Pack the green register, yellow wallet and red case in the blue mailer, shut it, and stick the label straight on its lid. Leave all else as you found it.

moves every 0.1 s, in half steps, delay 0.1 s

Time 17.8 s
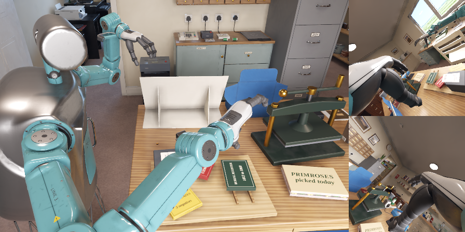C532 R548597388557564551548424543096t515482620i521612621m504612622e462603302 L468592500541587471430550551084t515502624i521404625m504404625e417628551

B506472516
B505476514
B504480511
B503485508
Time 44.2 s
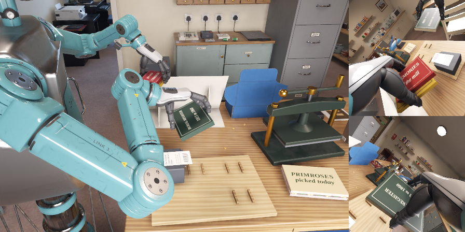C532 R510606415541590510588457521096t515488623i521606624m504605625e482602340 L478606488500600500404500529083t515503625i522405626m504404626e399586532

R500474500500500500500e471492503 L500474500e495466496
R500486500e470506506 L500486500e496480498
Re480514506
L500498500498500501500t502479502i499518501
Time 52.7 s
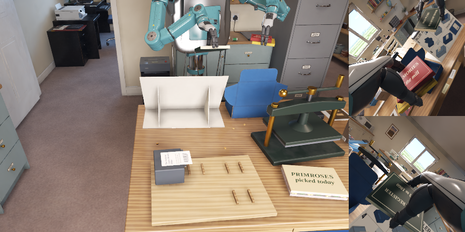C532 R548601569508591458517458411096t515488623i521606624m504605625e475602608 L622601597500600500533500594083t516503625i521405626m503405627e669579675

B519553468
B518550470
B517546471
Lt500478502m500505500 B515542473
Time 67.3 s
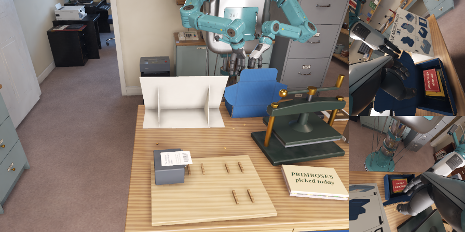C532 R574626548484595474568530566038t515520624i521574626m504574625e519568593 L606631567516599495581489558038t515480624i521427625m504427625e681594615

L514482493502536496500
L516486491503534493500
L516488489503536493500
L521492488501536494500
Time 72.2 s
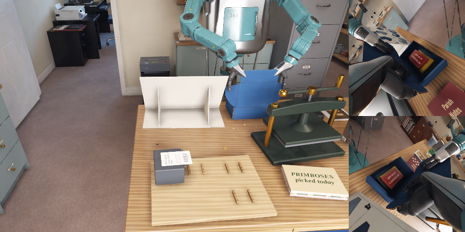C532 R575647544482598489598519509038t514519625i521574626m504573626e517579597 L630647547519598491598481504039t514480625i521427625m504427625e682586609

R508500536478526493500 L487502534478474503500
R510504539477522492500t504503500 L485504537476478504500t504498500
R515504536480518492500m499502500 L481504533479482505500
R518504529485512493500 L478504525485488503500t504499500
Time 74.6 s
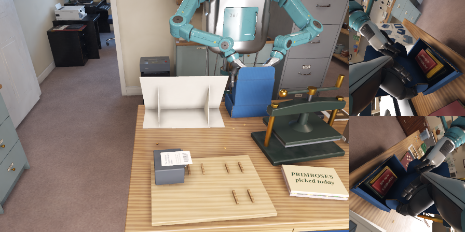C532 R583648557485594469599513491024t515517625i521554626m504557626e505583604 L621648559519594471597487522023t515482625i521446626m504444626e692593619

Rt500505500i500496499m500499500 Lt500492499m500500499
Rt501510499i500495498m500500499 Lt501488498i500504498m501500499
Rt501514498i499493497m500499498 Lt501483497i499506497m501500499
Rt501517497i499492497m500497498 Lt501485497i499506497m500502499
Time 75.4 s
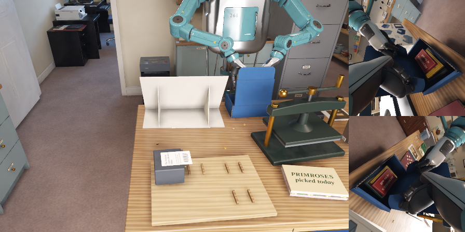C532 R583648557485594469599513491003t515528624i520543623m504550623e505583604 L621648559519594471597487522002t515470623i520456623m504450623e692593619

Ri500495498
Lt501487497i499506497m500503499
hold
hold
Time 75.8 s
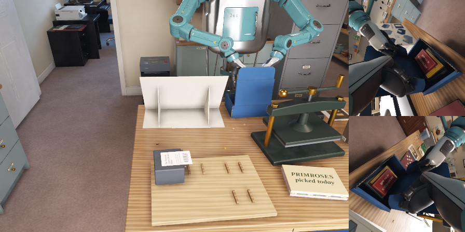C532 R583648557485594469599513491001t515529624i520543623m504546623e505583604 L621648559519594471597487522000t515470624i521456623m504454623e692593619

Lm500501500
hold
R501504504496500501500 L499504503494502499500
R499508513486500500500 L501510512486502497500
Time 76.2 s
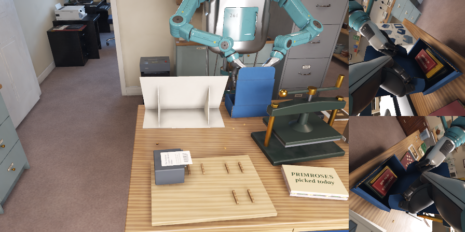C532 R583648557485594468599513491001t515529624i520543623m504546623e505583604 L621648559519594470597487522000t515470624i520456623m504455623e692593619

R496514522477500499500 L502516523477500499500
R496520529469500497500 L501522529469500497500
R498524533464500498500 L500526532463500496500
R498528533462498497500 L499528530462500497500
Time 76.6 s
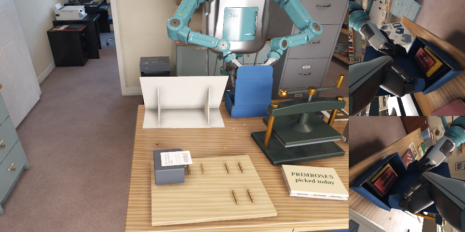C532 R582651561485587452599510489001t515529624i520543623m504546623e501588610 L621650563520586454597490524000t515470624i520456623m504455623e695597626

R499530530461498496500e486554561 L499530527462500497500
R498532528459500497500e492554566 L499532527462500497500
R498532526460500499500e500558570 L500534524460500499500
R499534523462500497500e506558576 L500536522460500499500
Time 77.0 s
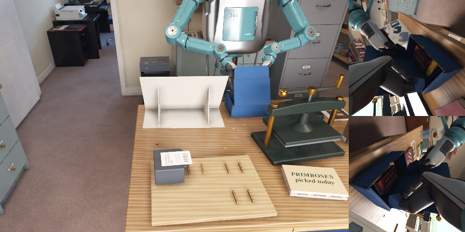C532 R582656566487570430599505487001t514529624i520543623m504546623e498598622 L621655569522570432596495526000t515469624i520456623m504455623e695606639

R499536520462500497500 L499538520461500496500
R498536518459500497500 L500538517461500496500
R499536516462500497500 L499536516462500497500
R497534514467500498500 L500534514466502497500e447532578
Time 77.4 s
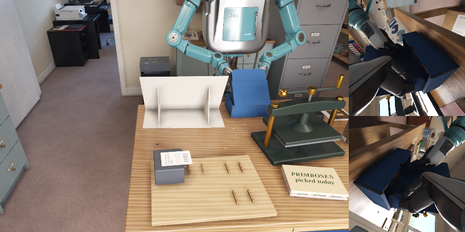C532 R581662569488548413599499486000t514529624i520543623m504546623e500610638 L621662572523549416596502527000t515469624i520456623m504455623e690615657

R500530510473500499500 L501532512473502497500e454520554
R500524507480500499500 L500526507481500496500e467512530
R502516506486498500500t501507498i500497499 L499518506486500497500t501492498i500504498e479508515
R499508503t500502500i500499500 L501510504t500498500i500501500e490504507
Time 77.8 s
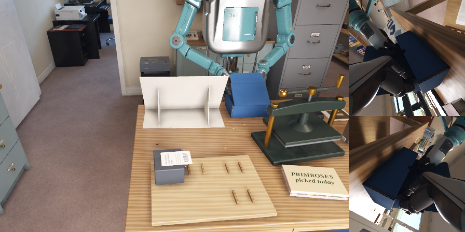C532 R581667571488533406599496486000t514529624i520543623m504546623e506616648 L621666573523532408596505526000t515469624i520456623m504455623e681620669

R498502501497500499500t500499500i500501500m500501500 Lt500501500i500499500m500499500e498500504
R497500502t500499500m500502500 L504500502t500501500i500499500m500498500
R498498504t500499500i500502501m500503500 L502498503t501501499i500497500m500497500
R497494509t500498499i500503501m500503500 L502492510t501501499i500497500m500497500
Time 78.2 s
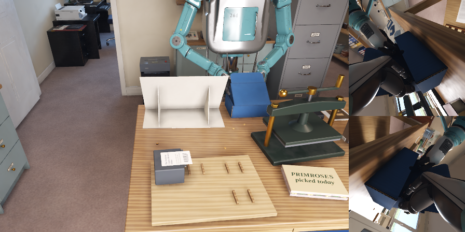C532 R580667571488531405599496486004t514527624i520544623m504548623e506616649 L621667574523531408597505526003t514472624i520455623m504453623e680620670

R498486521t501495500i500511502m500510501 L499486523t501505500i500489501m500490501
R501474540t501494500i500515502m500514502 L493474539t501506500i500484501m500485501
R503470547t501497500i500516501m500512502 L489470544t501504501i500486502m500487502
R503480529t501501500i501511500m500507501 L493480529t500499500i501491501m500492501
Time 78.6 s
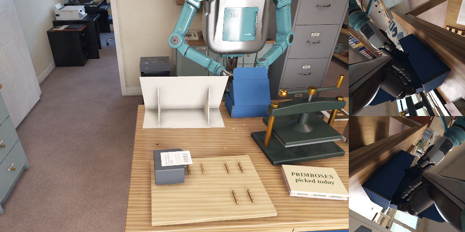C532 R581663577488531406599496486021t515521624i520556626m504560625e504616652 L621663580523531408597505526021t515477624i520442624m504441624e681620675

Rt500504500 Lt500496500m500497501
Rt500505500 Lt500495500
Rt500505500i500501500 Lt500495500
R497498502502502499500t500505500i500496500m500496500 L503498501501500502500t500502500i500494500m500494500
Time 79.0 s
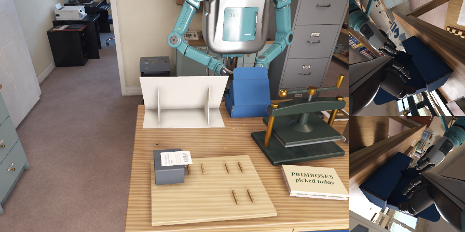C532 R581662579488531406599496486023t515525624i521564625m504564625e502615654 L620662582523531408596505526023t515474624i521436625m504436625e681619678

R489488508511510492500t500505500i500495500m500495500 L511496505507500503500t500509500i500488500m500488500
R480480514520518486500t500505500i500495500m500495500 L523490508512498504500t500515500i500484500m500484500
R478476518523520484500t500504500 L537482515522496507500t500517500i500483500m500483500
R475476517523520481500t500504500m500499500 L549478517528496509500t500518500i500483500m500483500
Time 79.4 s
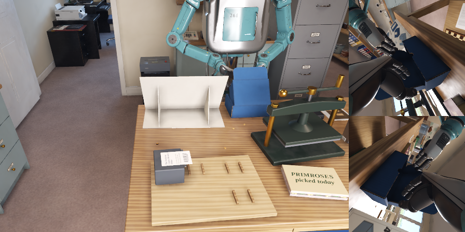C532 R578659582483541410597491477013t515531624i521559625m504559625e501615656 L623660584523537410596505527047t515484624i521422625m504422625e683618680

R476478514523520481500t500501500i500498500m500499500 L550478516534496510500t500514500i500487500m500486500
R476478514525522483500i499500500m499500500 L548482510535496512500m500492500
R476476514523522484500t500502500i500499500m500499500 L543484499535496512500
R476476514523520484500i500501500m500501500 L540486487534496510500
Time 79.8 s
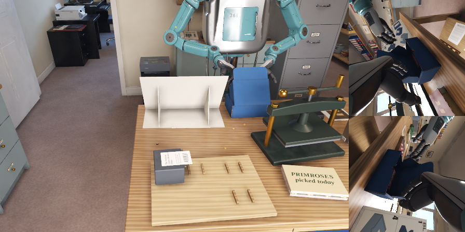C532 R573655586477558422591484461010t515533624i521558625m504558625e497613659 L634657587522559422595506531079t515500624i521407625m504406626e700610673

R478476510523520484500 L534490472536496509500
R480472506525522483500 L529492461537496511500
R485468503525522483500 L526494453537496511500
R488464496522520482500 L523494450534494510500
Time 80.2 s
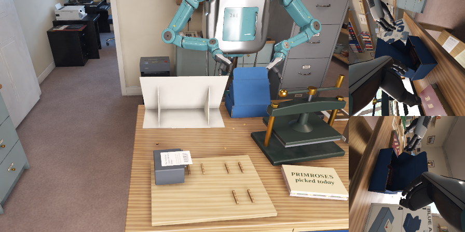C532 R568650588474574438581482444008t515535624i521558625m504559625e494611660 L640655581519578440594504535080t515500624i521406625m504406626e711600659

R492462491522520482500 L522494448534494510500
R495458486523522484500e510502469 L521496446535496512500
R500454483525522483500e517506461 L521496446535496512500
R502450479525520483500 L516496445535496512500
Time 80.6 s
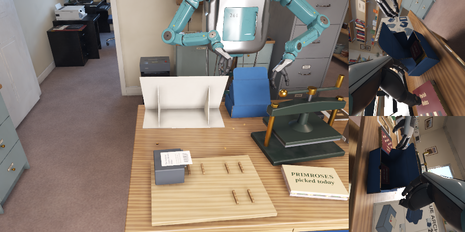C532 R566642587476586455569483430008t515535624i521559625m504559625e495611656 L645655571514591462592502538080t515500624i521406625m504406626e713592644

R504450478525520483500 L504502443534496510500
R503450476523520484500 L488508438531496510500
R503450476523522484500 L470518433528496509500
R503450476525522483500 L455524432523496508500
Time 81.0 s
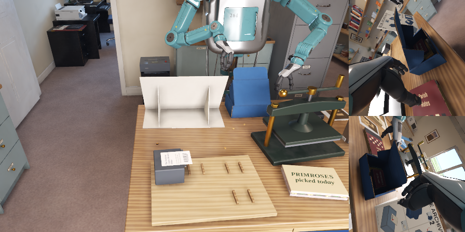C532 R567632583482595474556488418008t515535624i521559625m504559625e500613647 L645656559508598485591499541080t515500624i521406625m504406626e708587629

R503452476523520481500 L445528431520496508500
R506454477522520482500 L448526439518496505500
R516460477523520484500 L462518456512498504500
R530470479521518485500 L477512474506498501500
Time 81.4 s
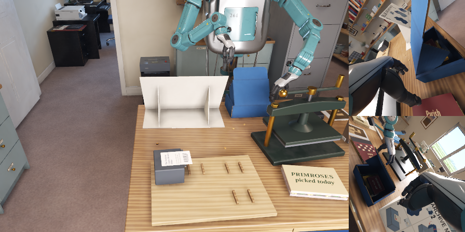C532 R569622579493599493542497409008t515535624i521559625m504559625e509614637 L634662546504600500590497542080t515500624i521406625m504406626e688590615

R551486482520518486500 L492508489
R571500483518516487500 L498502497500500500500
R588514483518514487500e565492460
R595520483516514489500e545478452
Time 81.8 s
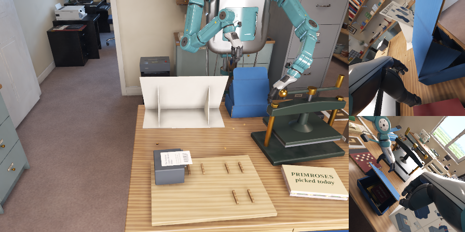C532 R581620576503600508530507405008t515535624i521559625m504559625e523614628 L632663544503600502590497543080t515500624i521406625m504406626e681590612

R592522482514514488500e531470449
R583520486512512489500e524468454
R559514491507508493500e514474464
R534508493504504495500e505482475
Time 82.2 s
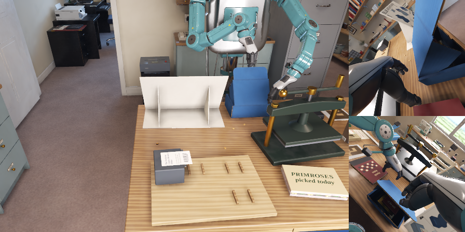C532 R600624573511598518522515404008t515535624i521559625m504559625e531608618 L632663544503600501590497543080t515500624i521406625m504406626e681590612

R513504498502502496500e499492488
R503502501
hold
hold
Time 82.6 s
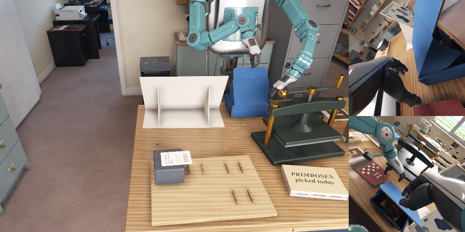C532 R603625572513597519521516404008t515535624i521559625m504559625e532606615 L632663544503600501590497543080t515500624i521406625m504406626e681591612

R499514516e489502505 L495518503
R498528536497502499500e480512516 L487534506500502500500
R497540548486500497500 L480542509
R495544552475498495500 L480540506
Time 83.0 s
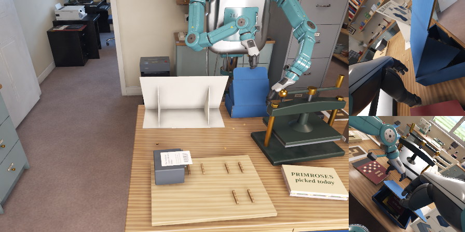C532 R603628577514598517521514403008t515535624i521559625m504559625e529607616 L630667545503600502591497542080t515500624i521406625m504406626e679592612

R494548555467496494500m500499500 L484534509
R496550554463494492500 L488526511
R497554551463494492500 L495514511
R496558547463492492500 L498506508
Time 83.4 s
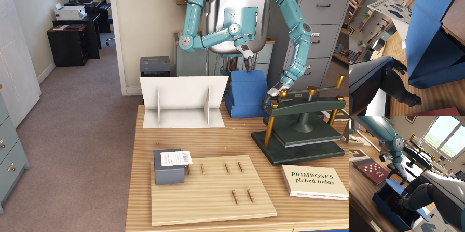C532 R602638587518598493524489404008t515535624i521559625m504559625e520614629 L627674546503600501591497542080t515500624i521406625m504406626e674595612

R495562542464492493500 L500502507
R496566537464492493500e465508561 L499500506
R496568529465490495500 L501500504
R495570525465490495500
